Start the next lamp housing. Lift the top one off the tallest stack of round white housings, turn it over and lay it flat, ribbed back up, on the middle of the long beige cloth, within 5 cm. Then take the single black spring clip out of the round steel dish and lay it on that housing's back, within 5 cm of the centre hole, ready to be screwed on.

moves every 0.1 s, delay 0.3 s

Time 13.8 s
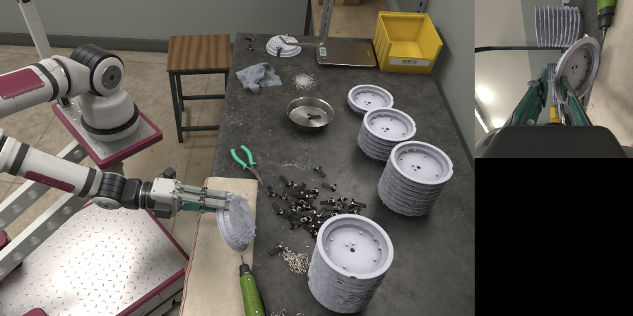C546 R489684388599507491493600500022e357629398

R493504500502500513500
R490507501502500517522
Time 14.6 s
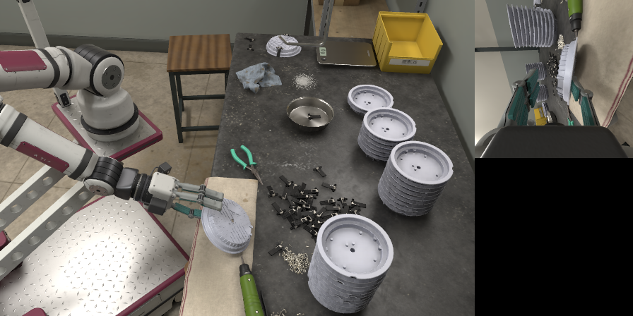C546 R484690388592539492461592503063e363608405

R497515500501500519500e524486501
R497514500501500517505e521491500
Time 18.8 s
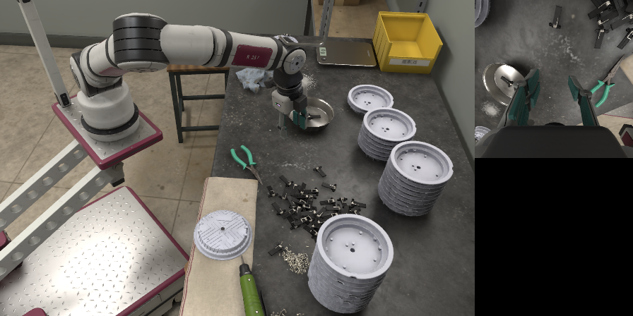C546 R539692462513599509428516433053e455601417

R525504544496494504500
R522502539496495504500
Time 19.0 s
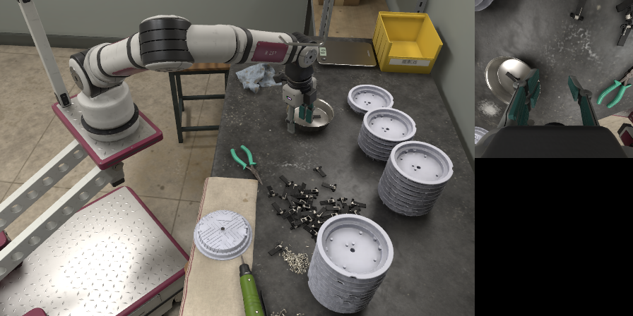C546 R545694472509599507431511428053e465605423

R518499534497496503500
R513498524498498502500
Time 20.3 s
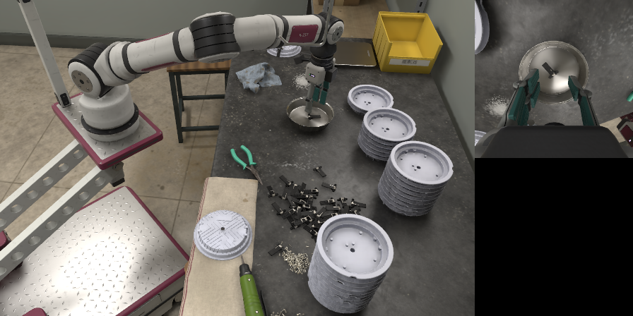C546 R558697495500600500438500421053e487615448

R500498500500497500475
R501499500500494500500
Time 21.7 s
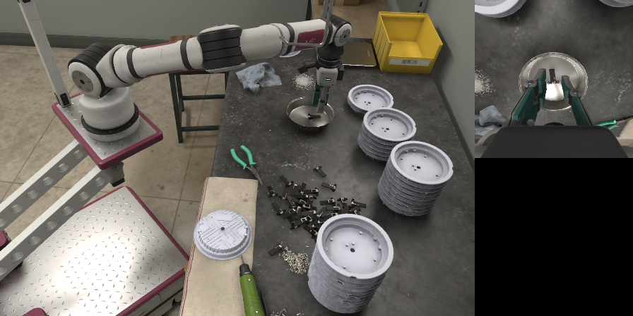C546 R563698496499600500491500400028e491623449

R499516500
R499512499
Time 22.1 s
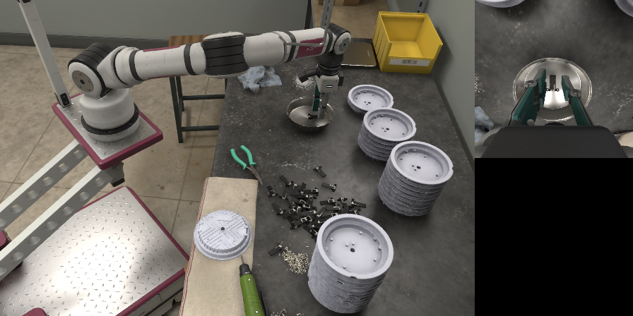C546 R565705496500600500504500400028e493627449

hold
R499499500500500500472
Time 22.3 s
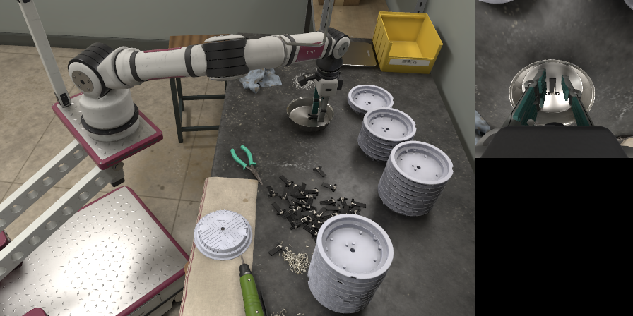C546 R565708496500600500504500400028e493628449

hold
hold
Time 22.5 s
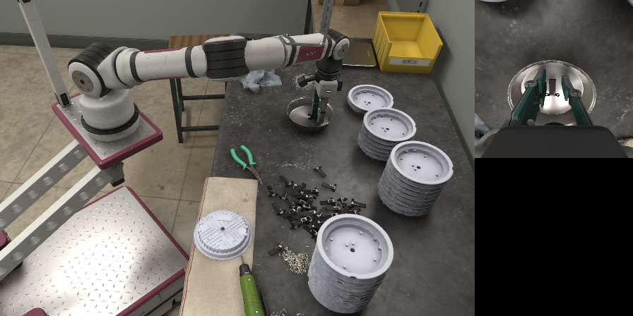C546 R565709496500600500504500400028e493629449

hold
hold
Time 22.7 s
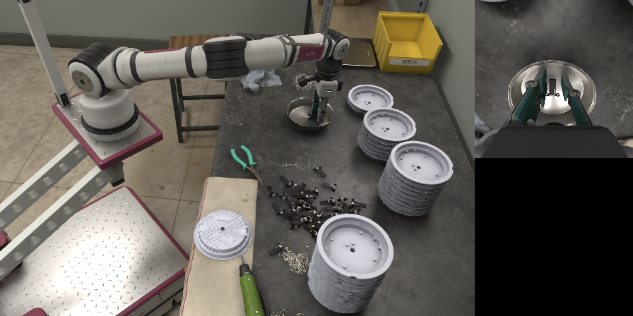C546 R565709496500600501504501400019e493629449

R499495500
R499492500
R499486500
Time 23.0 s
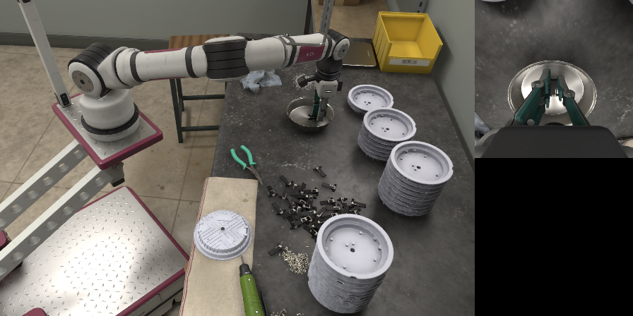C546 R565709496500600500504500400011e493629449

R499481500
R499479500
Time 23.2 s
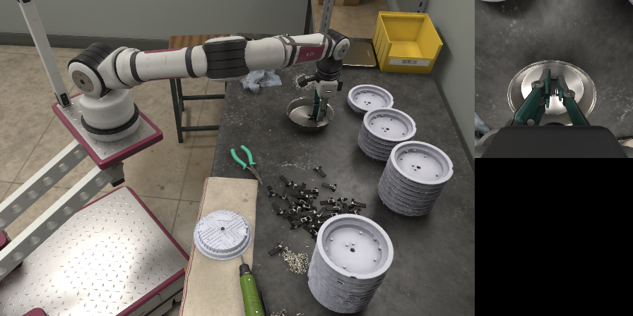C546 R565709496500600500504500400011e493629449

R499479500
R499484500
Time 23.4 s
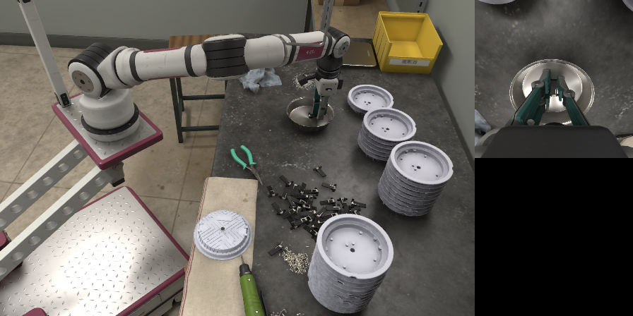C546 R565706496500600500504500400011e493628449

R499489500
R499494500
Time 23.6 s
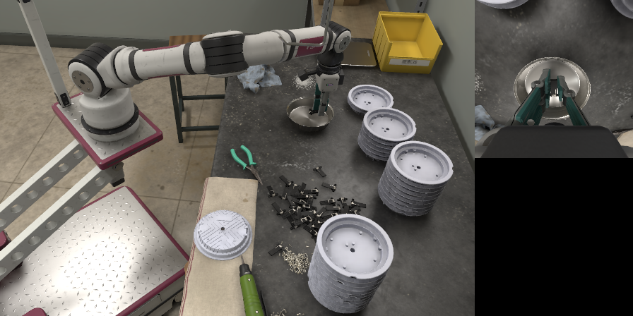C546 R565703496500600500504500400012e492626449

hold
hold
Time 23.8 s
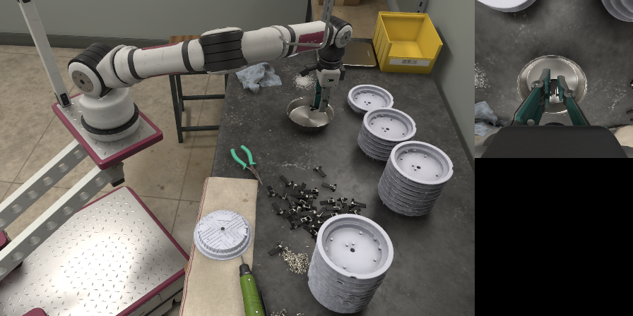C546 R565699496500600500504500400013e492624449

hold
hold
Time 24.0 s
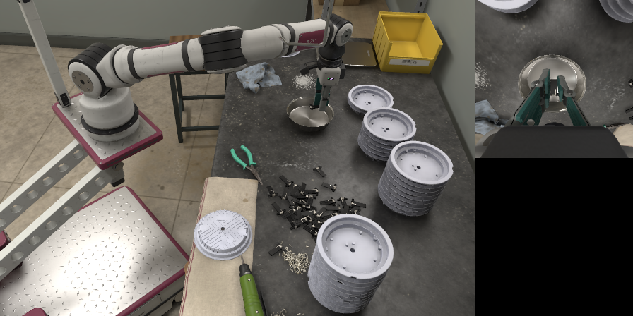C546 R565698496500600500504500400013e491624449

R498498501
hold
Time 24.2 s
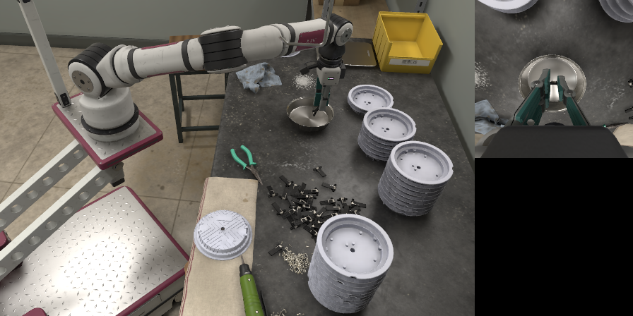C546 R565698496500600500504500400013e491624449

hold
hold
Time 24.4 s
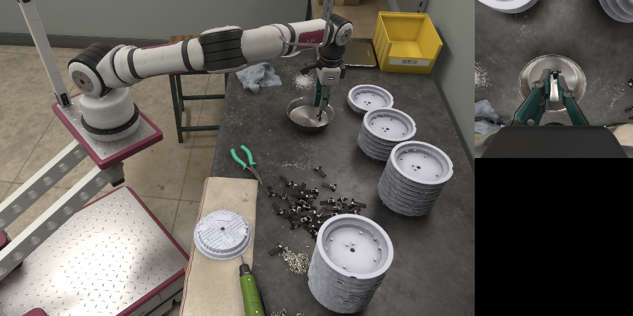C546 R565698496500600500504500400006e491624449

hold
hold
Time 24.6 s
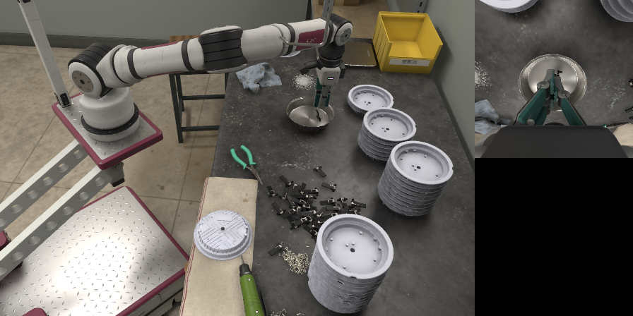C546 R564698496500600500504500400000e491623449

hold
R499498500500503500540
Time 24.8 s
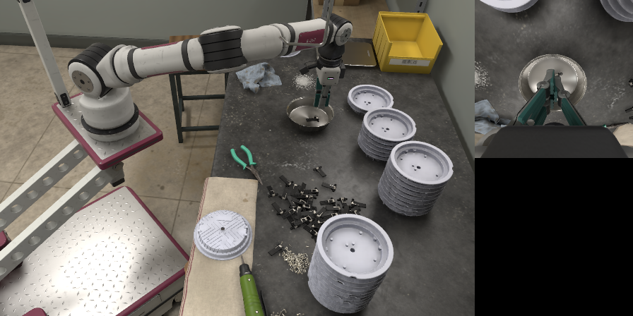C546 R564698496500600500504500400000e491623449

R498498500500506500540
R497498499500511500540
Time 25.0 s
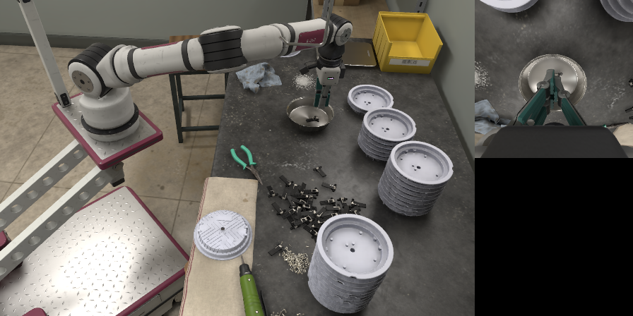C546 R564698496500600500504500400000e491623449

R497498498500516499533
R497498498500519499500
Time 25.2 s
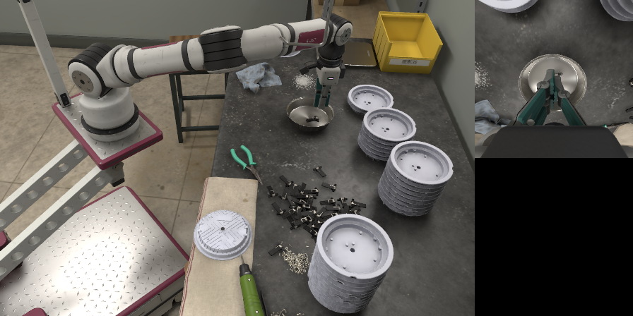C546 R564698496500600500502500400001e491623450

R497499499500519500500
R497499499500519500500
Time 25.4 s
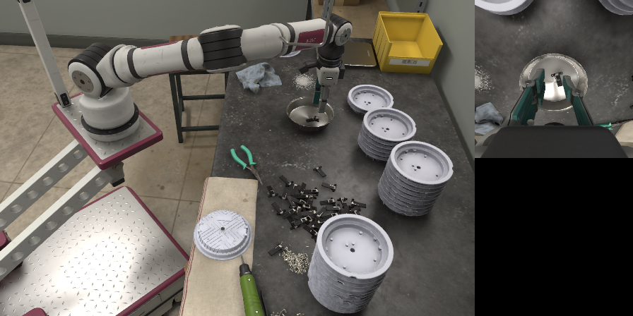C546 R564698496499600500495500400041e491623449

R496498499500519500500
R496498498500520500500
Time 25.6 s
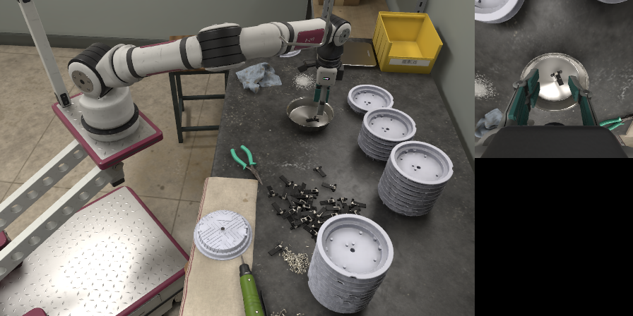C546 R564698496500600500481500402053e491622449

R497499499500520500500
R497499499500519499500
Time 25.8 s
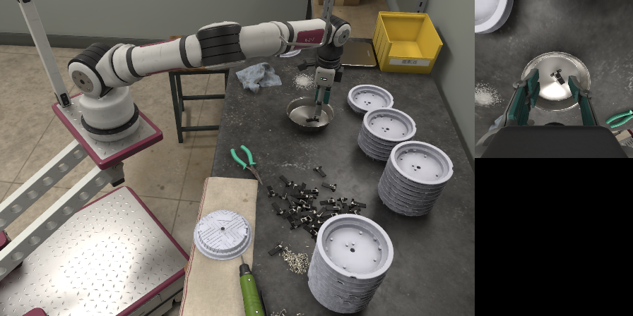C546 R563698495500600500467500406053e490621449

R496498499500519499500
R496498498500519500500
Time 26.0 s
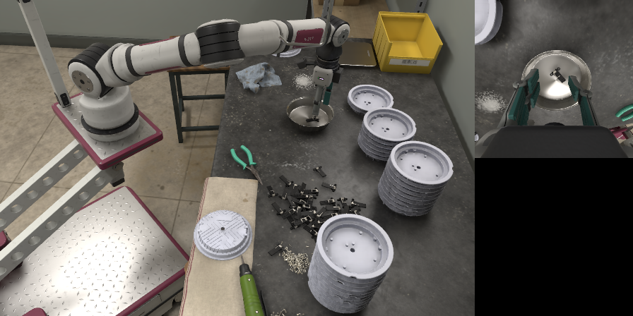C546 R563698495500600500453500412053e490620449

R497498499500519500500
R497499499500519500500
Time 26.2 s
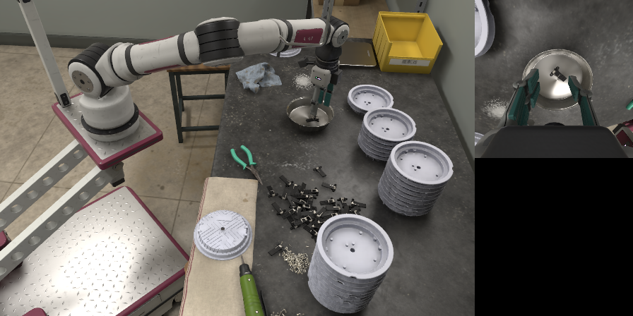C546 R562699495500600500440500420053e489619450

R496499498500519500500
R496498498500519499500
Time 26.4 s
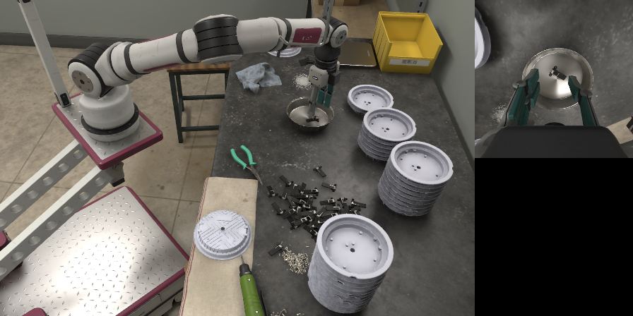C546 R562699495500600500432500427053e489617450

R497498499500519499500
R497502499500517500500
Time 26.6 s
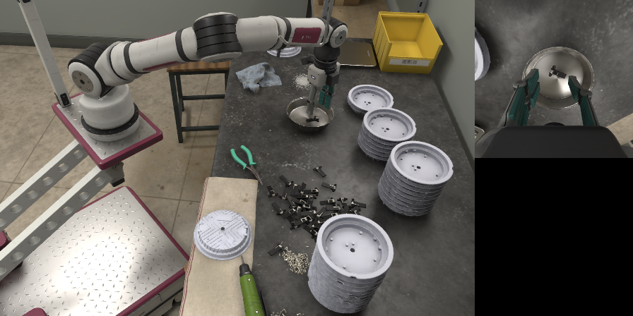C546 R561699494500600500419500441053e489616450

R497507499501514500500
R498512499501509500500
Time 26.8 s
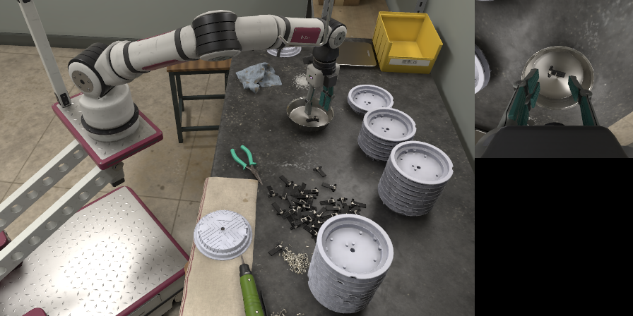C546 R560699494500600500414499450053e488615450

R498517499500504500500
R499517500
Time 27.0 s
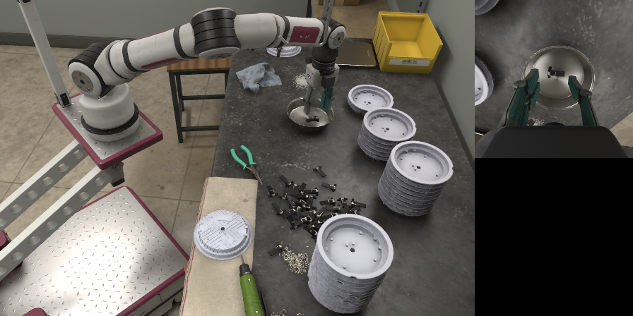C546 R560699494500600499407500463053e488614451

R499512500
R499507500
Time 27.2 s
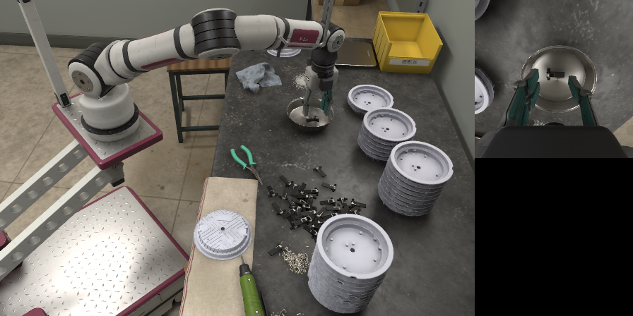C546 R560703493500600500404500472053e488615450

R499504500
hold
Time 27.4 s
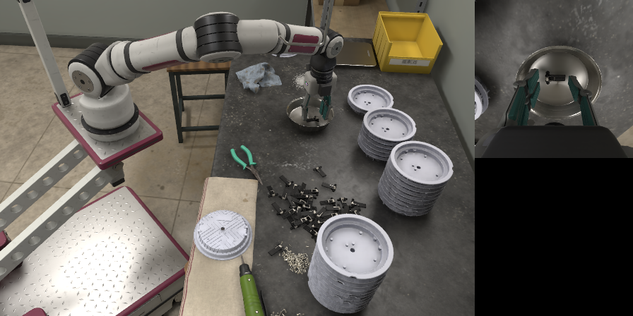C546 R560707494500600500404500473053e489617450

R499500500500500500490
R499500500500500500490
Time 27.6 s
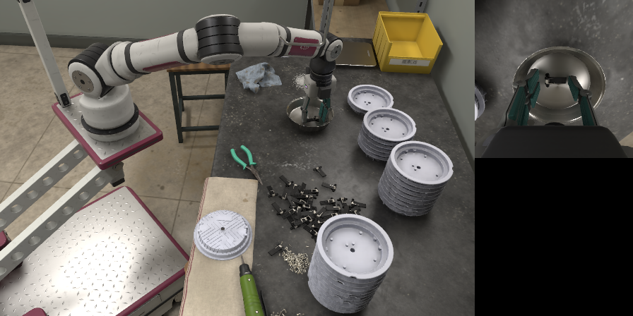C546 R560709494500600500404500473053e489618450

R499500500500500500490
R499501499500500500490
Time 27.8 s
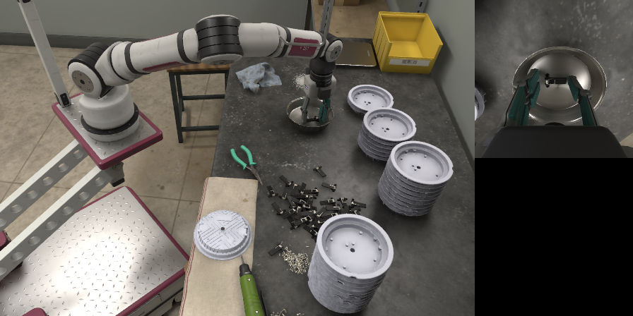C546 R560709494500600500404500473053e489618450

R499501499500500500490
R499501499499500500490
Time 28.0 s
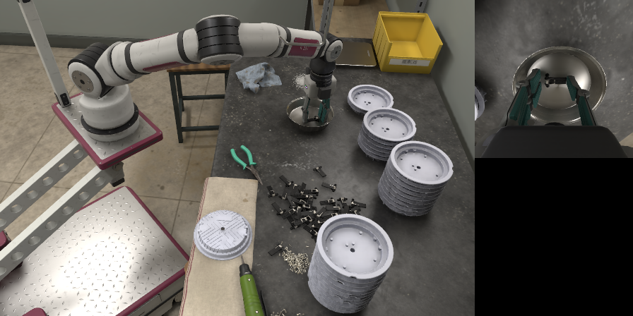C546 R560709494500600500404500473044e489618450

R499501499499500500490
R499501499500500500490
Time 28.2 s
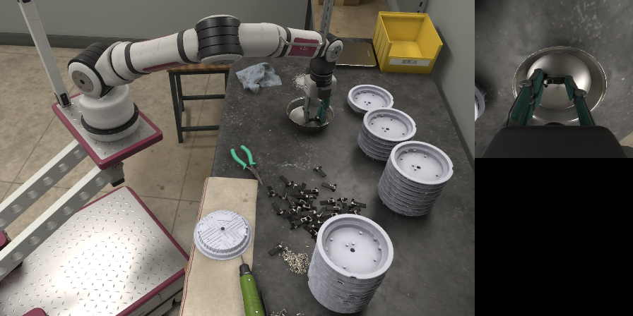C546 R560709494500600500404500473039e489618450

hold
R499498499
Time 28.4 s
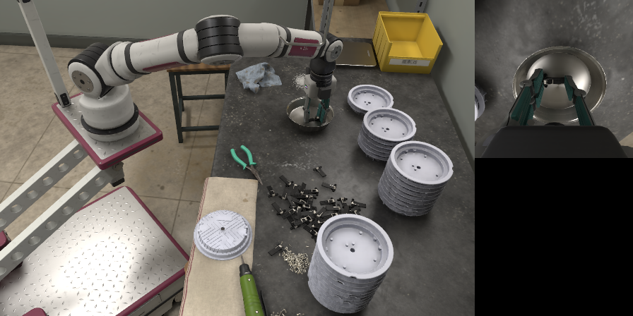C546 R560709494500600500404500473039e490618450

R499494499
R499487499
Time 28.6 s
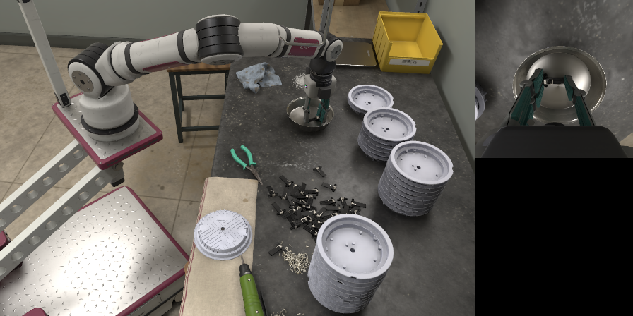C546 R560709494500600500404500473039e489618450

R499481500
R499479500
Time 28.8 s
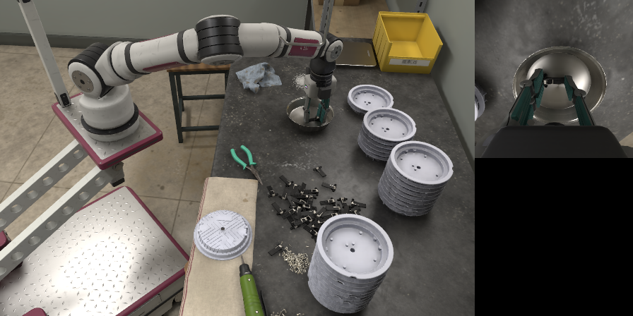C546 R560709494500600500404500473039e489618450

R499479500
R499483501
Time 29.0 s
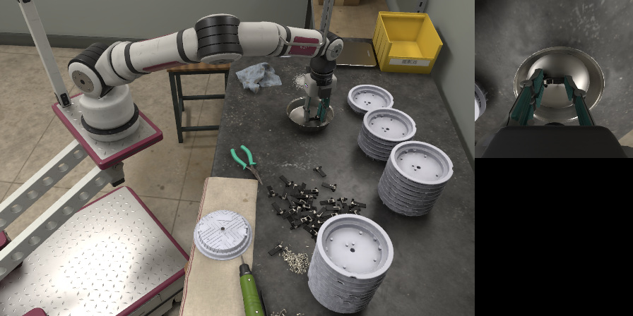C546 R560707493500600500404500473039e489617450

R499489500
R499494500
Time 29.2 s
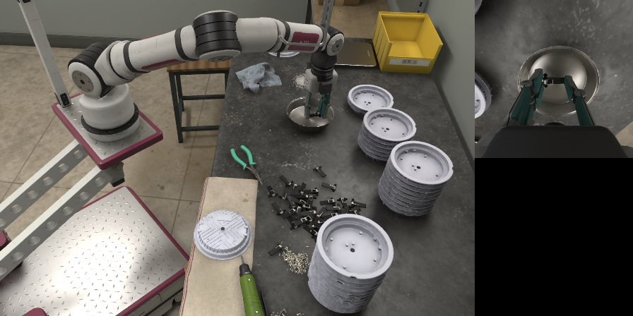C546 R560703493500600500404500473039e488615450

hold
hold
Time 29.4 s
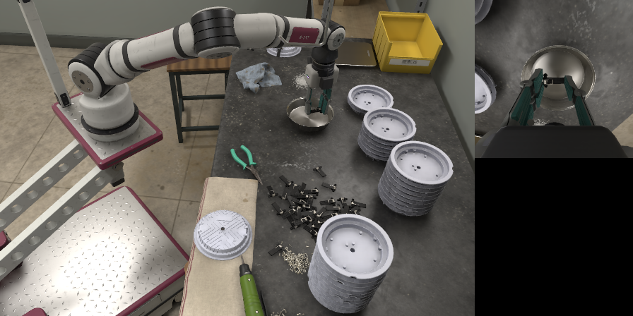C546 R560700493500600500404500473039e487614450

R496497495499500498500
R492496488499500496500
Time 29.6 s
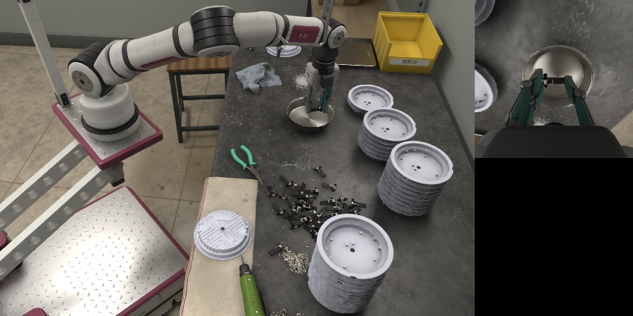C546 R560698493500600500404500473039e487613450

R486494477498500493500
R480494469498500492500
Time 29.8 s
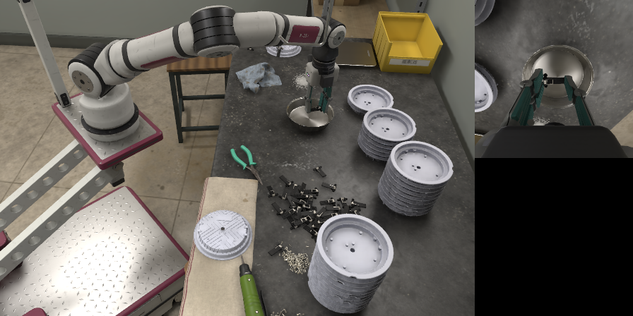C546 R560699493499600500404500473039e487613450

R474492461497501491500
R471492455497501490500
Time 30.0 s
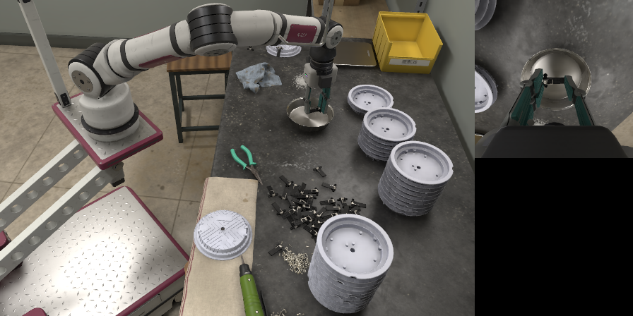C546 R559698492502600499404501473039e485611448

R469492453497500490500
R468493452497500491500
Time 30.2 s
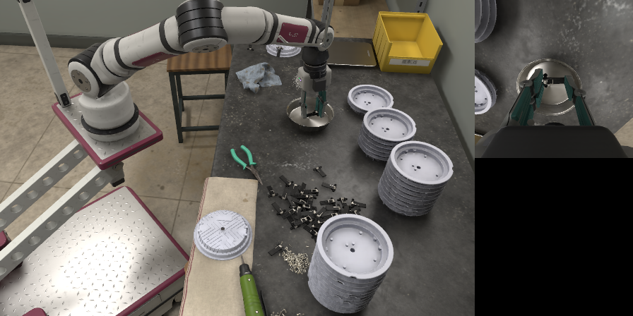C546 R554697485509600497404508473039e479605443

R469493454498500493500
R470494453498500494500
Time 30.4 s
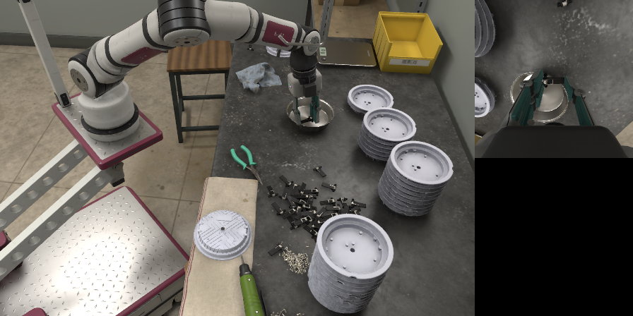C546 R548696475517598495405515474039e470598438

R469494453498500495500
R469495453499501497500
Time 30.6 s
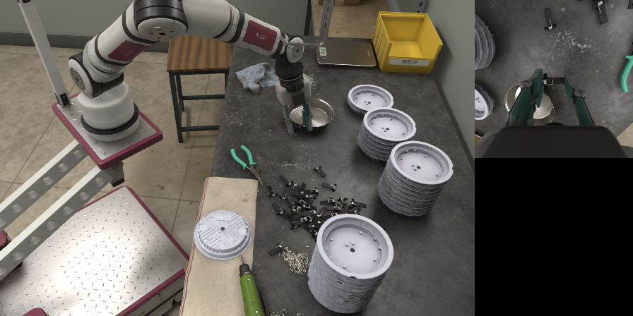C546 R541695465524597492406521473039e460591433

R468496452499501498500
R469497453
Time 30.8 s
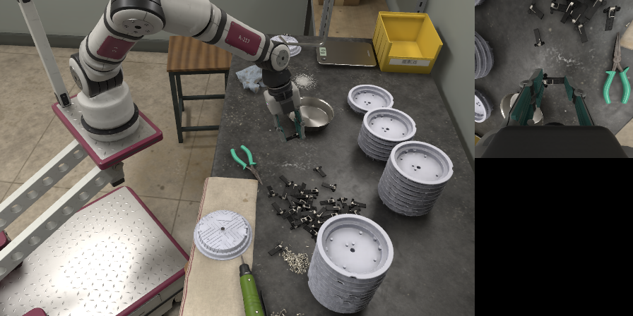C546 R535694454528595491407525473039e451586430

R467498452500500501500
R468499453500500503500
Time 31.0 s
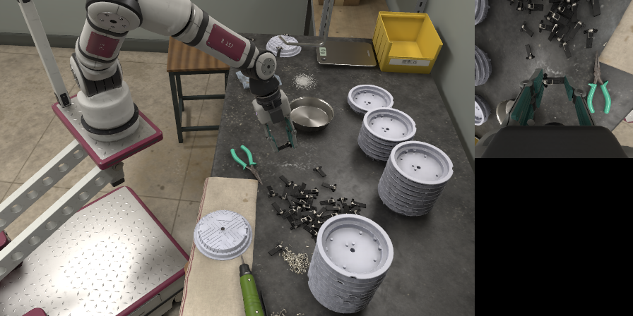C546 R528693444531595490408528473039e443583427

R468500453501501504500
R468501452502501506500
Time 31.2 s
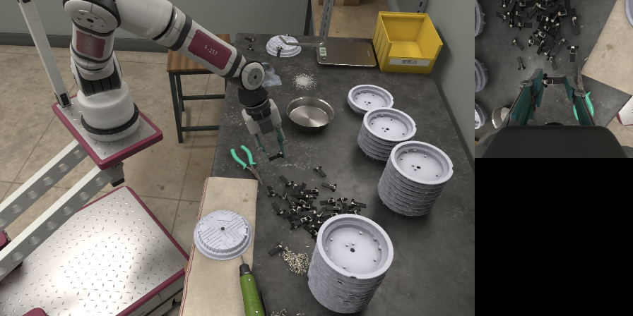C546 R522693434532594490408529473039e435582424

R468503454503500508500
R468505454503500510500
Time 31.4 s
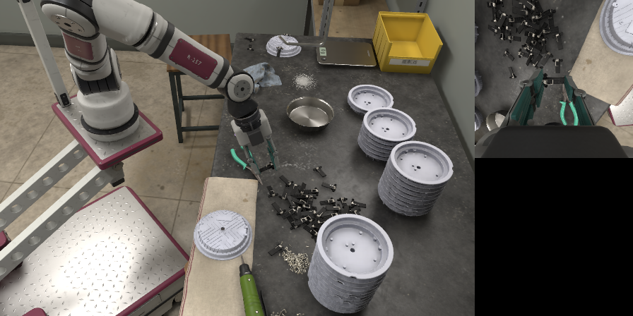C546 R515693424531595490408527473039e427582420

R469508457503501512500
R471511460504501514500
